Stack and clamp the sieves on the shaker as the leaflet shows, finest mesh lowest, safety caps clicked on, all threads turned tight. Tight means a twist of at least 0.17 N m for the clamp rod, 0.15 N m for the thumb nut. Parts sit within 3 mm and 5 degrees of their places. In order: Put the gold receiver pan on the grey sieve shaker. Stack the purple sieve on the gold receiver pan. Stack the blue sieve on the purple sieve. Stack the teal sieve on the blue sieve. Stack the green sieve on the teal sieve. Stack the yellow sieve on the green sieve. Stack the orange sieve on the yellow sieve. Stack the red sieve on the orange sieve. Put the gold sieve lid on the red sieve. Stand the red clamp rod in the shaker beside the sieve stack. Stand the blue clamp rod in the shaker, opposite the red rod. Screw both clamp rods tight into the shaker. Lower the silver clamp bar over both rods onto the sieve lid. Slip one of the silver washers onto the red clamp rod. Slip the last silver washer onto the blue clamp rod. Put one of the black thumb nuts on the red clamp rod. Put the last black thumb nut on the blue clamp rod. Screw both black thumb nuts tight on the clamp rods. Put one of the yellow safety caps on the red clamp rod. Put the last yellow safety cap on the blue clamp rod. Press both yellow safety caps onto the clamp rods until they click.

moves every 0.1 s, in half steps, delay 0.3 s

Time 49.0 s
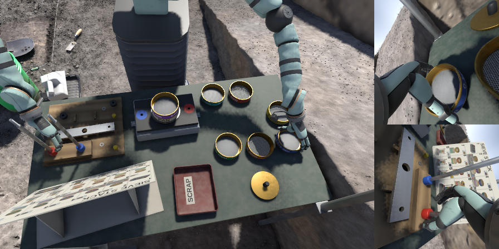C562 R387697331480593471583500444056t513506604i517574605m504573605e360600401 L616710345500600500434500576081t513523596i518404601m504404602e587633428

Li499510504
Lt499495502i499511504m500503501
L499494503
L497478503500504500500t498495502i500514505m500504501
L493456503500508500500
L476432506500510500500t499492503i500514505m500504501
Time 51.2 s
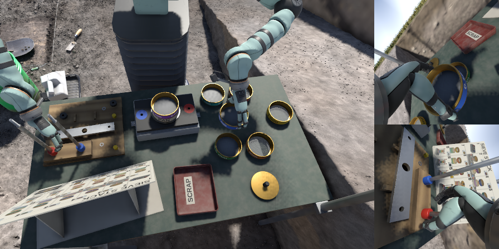C562 R387697330480593471583500444056t513506604i517574605m504573605e360600401 L550681356500600500468500595081t513519599i518405601m503406603e594626434

L402476520500514500500
L402476520500514500500
L402476520501514502500
L403476517501514502500t498491503i499517505m501506501
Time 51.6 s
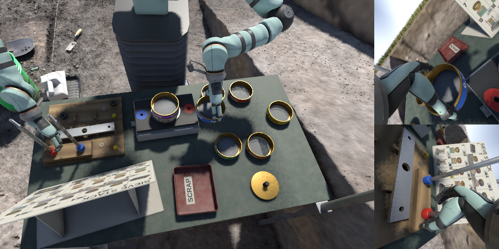C562 R387697330480593471583500444056t513506604i517574605m504573605e360600401 L528677360500600500478500598081t514519599i518405601m503406602e587631425

L402478520500514500500
L404480519500516500500e433512455
L410484518501516502500e438506461
L433494515501512502500
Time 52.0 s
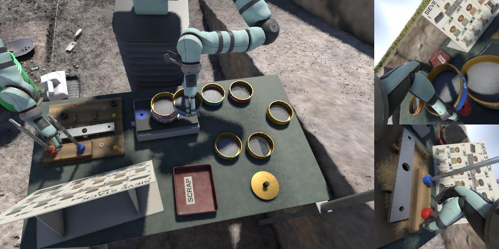C562 R387697330480593471583500444056t513506604i517574605m504573605e360600401 L506672363500600500488500599081t514519599i518405601m504406602e575637415

L461504510498506501500
L485504506t498492503i499516505
L497498503
L501496502501500502500
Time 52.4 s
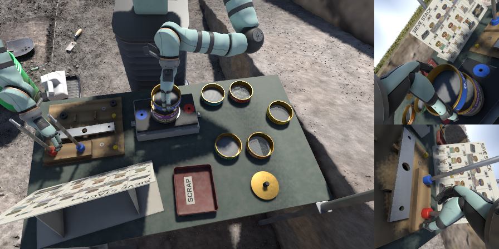C562 R387697330480593471583500444056t513506604i517574605m504573605e360600401 L489671366500600501498500600081t513519599i518405601m504406602e561639407

hold
L503500501
L505512502499500503500
L506524504498500505500
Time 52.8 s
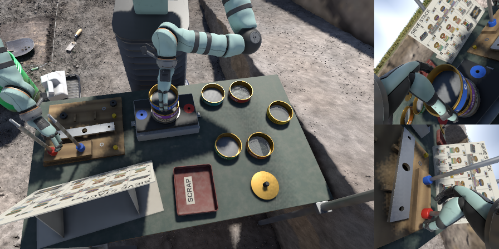C562 R387697330480593471583500444056t513506604i517574605m504573605e360600401 L487671367500600500499500600081t513520598i518406602m504407603e559640407

L506524504
L503520503
L503516501
L501514502501500502500
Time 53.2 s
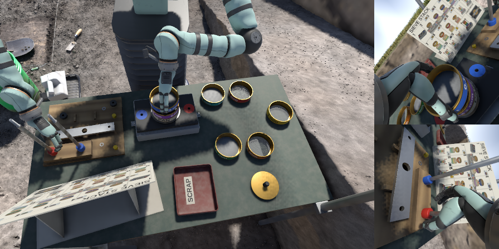C562 R387697330480593471583500444056t513506604i517574605m504573605e360600401 L488675367498600500499500600081t513520598i518406602m504407603e561642409

hold
hold
Lt500491503
hold
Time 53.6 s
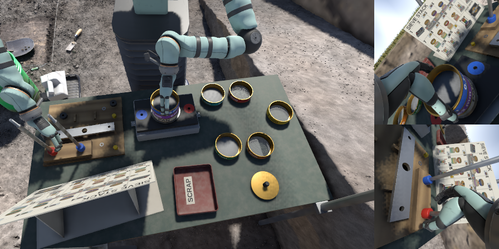C562 R387697330480593471583500444056t513506604i517574605m504573605e360600401 L488679367497600500499500600081t513520598i518406602m504407603e561643411

Lt503493503i499512504m500504501
Lt499498501i500504502m500501501
Lt499501500i500499500m500499500
Lt498501499i500500499m500499499
L501500502t498502498i500500499m500498498
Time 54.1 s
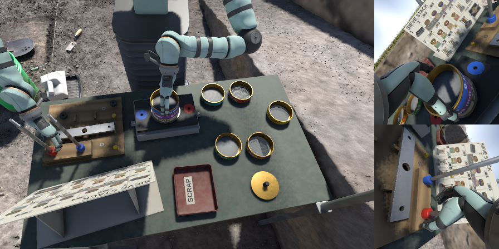C562 R387697330480593471583500444056t513506604i517574605m504573605e360600401 L488679367497600500499500600081t515520598i518405601m504407603e561643411

Lt501502498i500499499m500498498
Lt498504497i500494496m500494496
Lt499505496i500492494m500493496
Lt500502498i500495496
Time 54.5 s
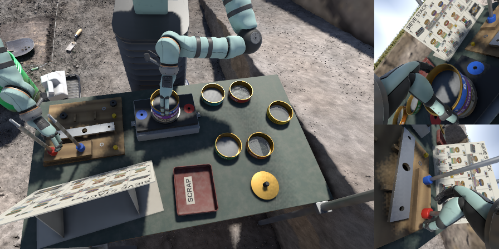C562 R387697330480593471583500444056t513506604i517574605m504573605e360600401 L488679367497600500499500600081t513523597i518403600m504405601e561643411

Lt501499500m500497498
L503494501m500498499
L503476501t500498501i500501500
L503462503
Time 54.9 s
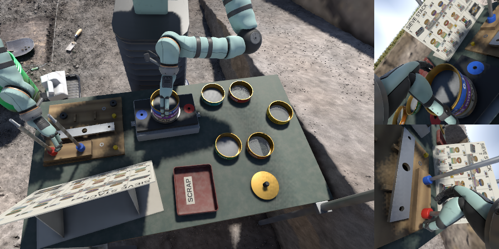C562 R387697330480593471583500444056t513506604i517574605m504573605e360600401 L488679367497600500499500600081t512527593i518396595m504398597e561644411

L514472503
L531490502
L558510504
L580528505499500498500t500501500i500499500e568482538
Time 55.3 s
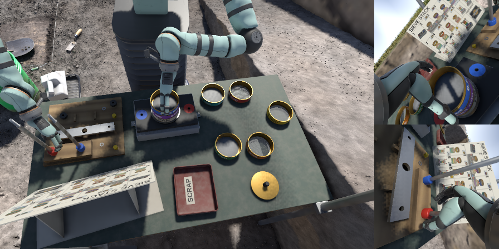C562 R387697330480593471583500444056t513506604i517574605m504573605e360600401 L489675367497600500499500600081t513525594i518397595m504396597e561642410

L591540505t500497502i499501501m500502500
L593542504t500499500i499500500m500501500
L595542508501500497500t500501500m500499500
L592544517i500499500
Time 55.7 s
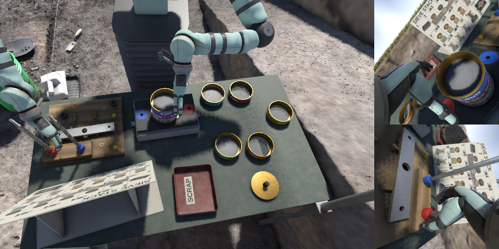C562 R387697330480593471583500444056t513506604i517574605m504573605e360600401 L502679367498600499499501600081t513525595i518396595m504396597e572640415

L588544532
L580540546t500501499i500499500m500499499
L567532565
L550524583e538470564
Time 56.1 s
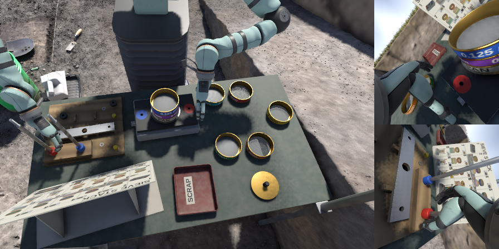C562 R387697330480593471583500444056t513506604i517574605m504573605e360600401 L520688369499600500499500600081t513525595i517397595m504396597e586635428

L535518594501500497500
L526518591
L515520567
L509520542
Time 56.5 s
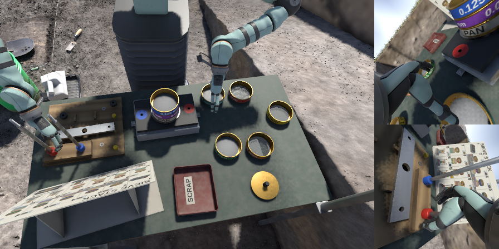C562 R387697331480593471583500444056t513506604i517574605m504573605e360600401 L535695383499600500499500600081t513526594i517396595m504395596e596629444

L504512520
L500502506
hold
hold
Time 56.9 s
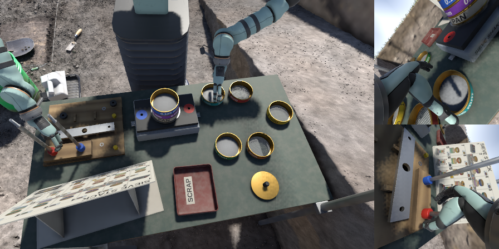C562 R387697331480593471583500444056t513506604i517574605m504573605e360600400 L539700398500600500499500600081t513526594i517396595m504395596e599627454

L499516503t500499501i500501501m500501501
L498534501t500498501i500502501m500502501
L500540500t500496502i500505502
L500536500497502499500t500499501i500501501m500501501
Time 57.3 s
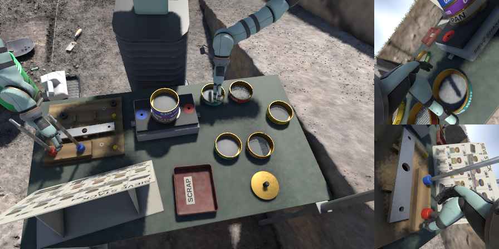C562 R387697330480593471583500444056t513506604i517574605m504573605e360600400 L539701398500600500499500600081t513526594i517396595m504395596e599627455

L501520502
L499504503500500500500i500499499
hold
L501498502t500498501i500506504m500503502
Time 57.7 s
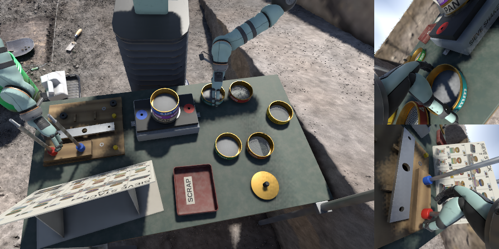C562 R387697331480593471583500444056t513506604i517574605m504573605e360600400 L539710398500600500500500600081t513523596i517398597m504397597e597633456

Lt500493504i500505504m500505504
Lt500491505i500506504m500505504
Lt500499501m500506504
Lt500503498i500504502m500504502
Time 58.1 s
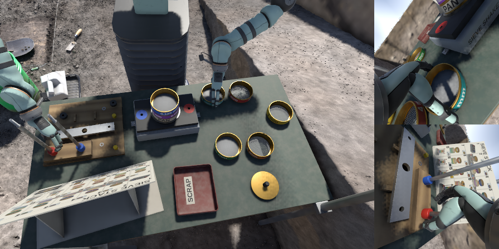C562 R387697331480593471583500444056t513506604i517574605m504573605e360600400 L539710398500600500500500600081t513523596i517400598m504399598e597634456

Lt500497501i500508504m500502500
Lt500489504i500511504m500503500
Lt501487505i500509503
Lt501492503i500506502m500501500
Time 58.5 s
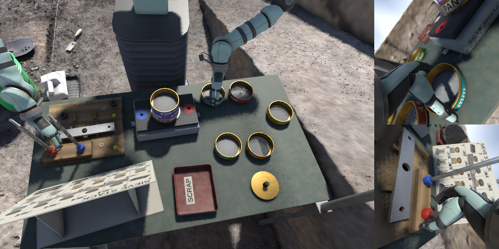C562 R387697331480593471583500444056t513506604i517574605m504573605e360600400 L539710398500600500500500600081t513523597i517403600m504404602e597633456

Lt501492503i500507503
Lt500492503i499509503m500502500
Lt499492503i499510504m500504501
hold
Lt499490503i500511504
Lt499489504i500512504m500504501
L500488500
L498468496e507482486
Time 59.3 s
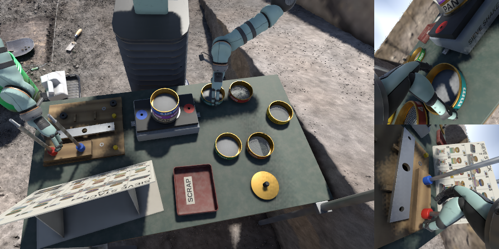C562 R387697331480593471583500444056t513506604i517574605m504573605e360600400 L539710398500600500500500600081t513518599i518403600m504405602e597633456

L494446481t501488504i499511504m500505501e509474475
L487428460e503474462
L481424441e496480450
L479430429e488488440
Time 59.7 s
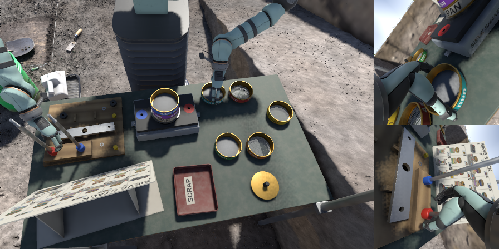C562 R387697331480593471583500444056t513506604i517574605m504573605e360600400 L539707398500600500499500600081t512519599i518405601m504406602e598632455

L475438421e483494435
L473444416e477496431
L474450413e472498429
L474452413e469498431
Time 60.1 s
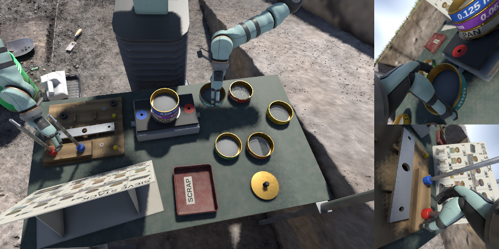C562 R387697330480593471583500444056t513506604i517574605m504573605e360600400 L535691383500600500500500600081t513518599i518404600m503406602e598627445

L474454413e465498432
L472452412e461494434
L469448417t499488504m501505501e457490435
L465440423e456486436
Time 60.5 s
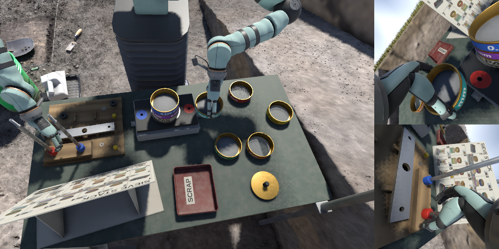C562 R387697330480593471583500444056t513506604i517574605m504573605e360601401 L529681364500600501500499600081t513518599i518404600m503406602e592626430

L461432434e456480438
L457424449e459474444
L454416467e461466449
L453410487
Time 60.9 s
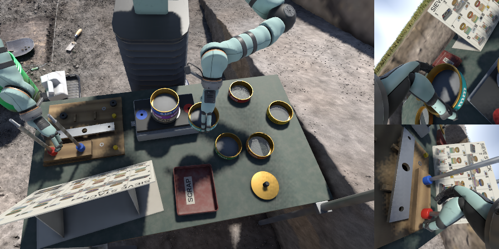C562 R387697330480593471583500444056t513506604i517574605m504573605e360600401 L522669346500600501500499600081t513518599i518404601m504406602e583624416

L453408507
L454408526
L458414539
L460416549
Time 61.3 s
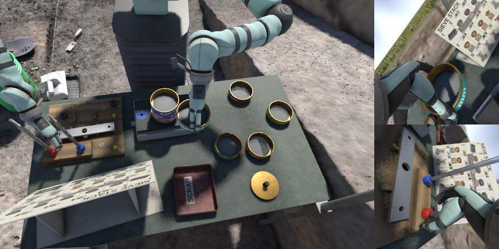C562 R387697330480593471583500444056t513506604i517574605m504573605e360600401 L511651339500600500500500600081t513518599i518404601m504406602e575617404

L459422557
L457428564
L457450568500500500500
L457480568
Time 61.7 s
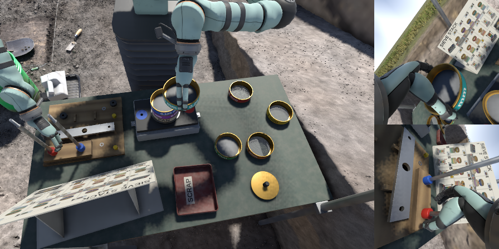C562 R387697330480593471583500444056t513506604i517574605m504573605e360600401 L502633348500600500500500600081t513518599i518404601m504406602e571605399

L461520558
L471560545t499489503i498510503
L483586531e484562494
L491596519e489580500
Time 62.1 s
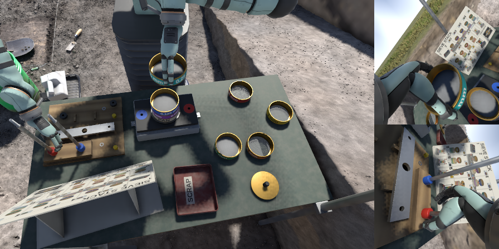C562 R387697331480593471583500444056t513506604i517574605m504573605e360600401 L492626362500600499500501600081t513518599i518404601m504406602e566593395

L497598512e495582509
L499600509i499511504m501507501
L500590506
R502496504 L500572504
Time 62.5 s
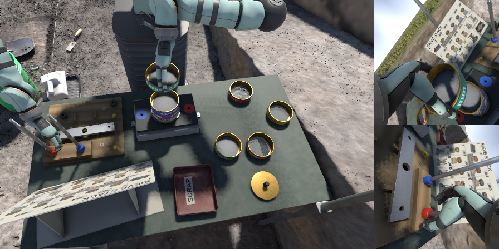C562 R387697330480593471583500444056t513506604i517574605m504573605e360600401 L488645367500600499499501600081t513517599i517404600m504405602e563604394

L501548502
hold
L503500501
hold
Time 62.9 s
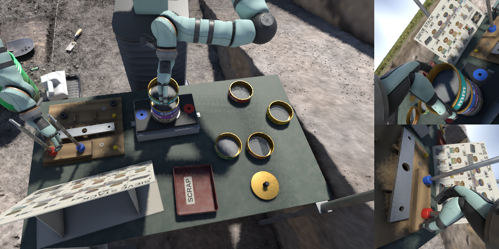C562 R387697331480593471583500444056t513506604i517574605m504573605e360600401 L488664368500600500499500600081t513517599i517404600m504405602e563619397

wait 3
L503496503
Lt498491503i500511504m501507502
L503496503
hold
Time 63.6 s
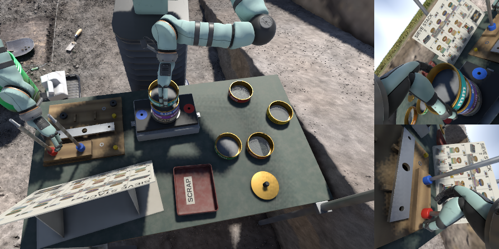C562 R387697330480593471583500444056t513506604i517574605m504573605e360600401 L488665367500600500500500600081t513517599i517404600m504405602e563621398

hold
L501510502501500497500
L501524502503500497500
L501524502501500497500
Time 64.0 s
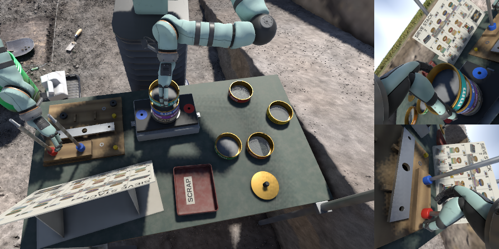C562 R387697330480593471583500444056t513506604i517574605m504573605e360600401 L488665367500600500500500600081t512518599i518404600m504405602e563621398

L501518502
L501514502
L501512502
L502508504
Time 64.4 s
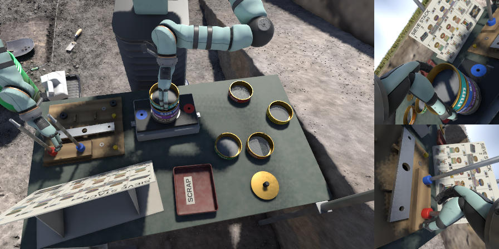C562 R387697330480593471583500444056t513506604i517574605m504573605e360600401 L488670367502600501500499600081t512518599i518404600m504405602e562623398

Lt500491503i498510504m500507501
hold
L501496502
Lt503493503i499508503m500505501
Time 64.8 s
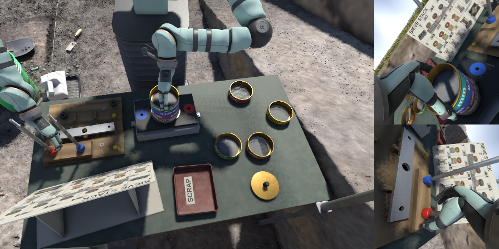C562 R387697330480593471583500444056t513506604i517574605m504573605e360600401 L488673367502600500500500600081t512518599i518404600m504405602e562625399

Lt499498501i500503501m500502500
Lt499500500i500499500m500499500
Lt498501499i500499499m501498499
Lt499502499i500499499m501498499
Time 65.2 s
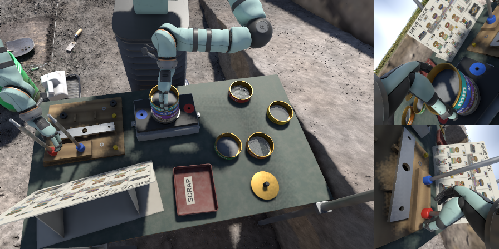C562 R387697330480593471583500444056t513506604i517574605m504573605e360600401 L488673367502600500500500600081t514519599i517403600m504406602e562625399

Lt499502498i500499498m500498498
Lt500505496i500494495m500494495
Lt499505496i500495496m500494496
Lt500502498i500497498m500495497
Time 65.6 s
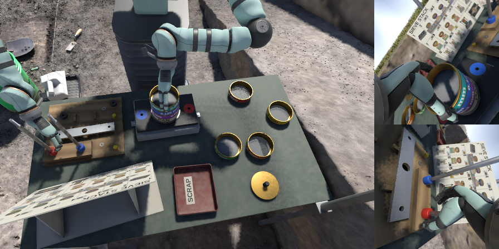C562 R387697331480593471583500444056t513506604i517574605m504573605e360600401 L488673367502600501500500600081t512521598i517401599m504403601e562625399

Lt501500500
L501494502
L501478502
L503462503m499500500
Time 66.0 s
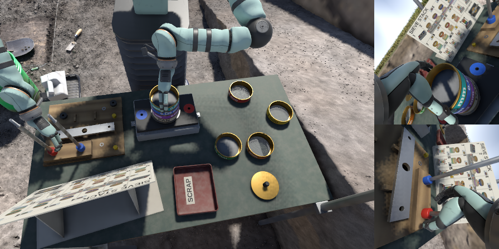C562 R387697331480593471583500444056t513506604i517574605m504573605e360600401 L488673367502600501500499600081t512525594i518397595m504397597e562625399

L509462501
L517470495
L541488483
L564508471m500499500
